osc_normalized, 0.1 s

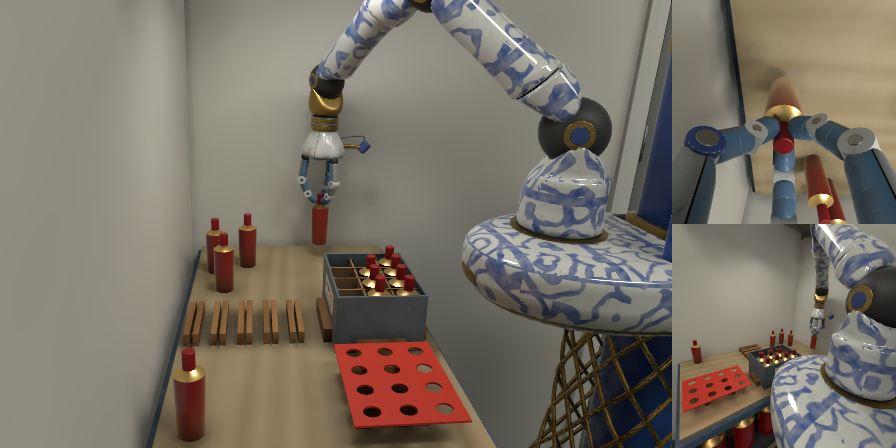R 433 -341 152, 1 -1 -100, 51 86 0, 10, tips 0 -13 146, 11 6 146, -12 7 147. Base. Camera 583 880 485, -14 -94 -31, -99 14 4

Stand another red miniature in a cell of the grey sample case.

[-0.025, 0.132, 0.076, 0.000, 0.000, 0.000, 1.00, 0.000, 0.000, 0.000, 0.000, 0.000, 0.000, 0.000, 0.000, 0.000, 0.000, 0.000, 0.000]
